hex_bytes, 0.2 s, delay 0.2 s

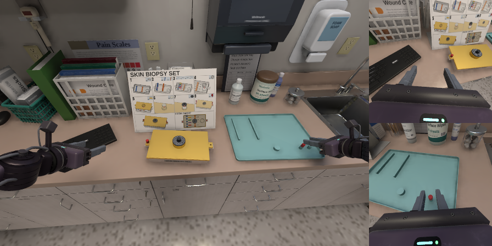R 551 554 424, -26 65 72, 94 0 35, 26. L -318 445 316, 18 64 74, 97 0 -23, 69. Base. Head -3 46. Camera 624, 0 72 69, 100 0 0

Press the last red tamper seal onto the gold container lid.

7A77FA87D7FE805813C2B8008008008008008005EB800800800800800
